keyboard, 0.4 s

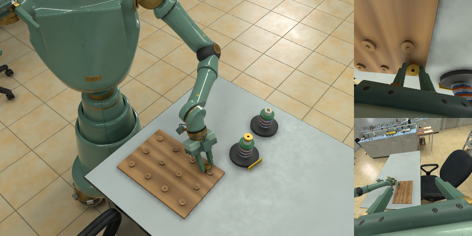R -394 525 738, 74 48 -46, -51 -4 -86, 110. L 105 1076 741, 26 89 -37, 81 1 59, 30. Base. Camera 1106, 0 74 67, 100 0 0

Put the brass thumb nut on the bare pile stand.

L> r44 x30
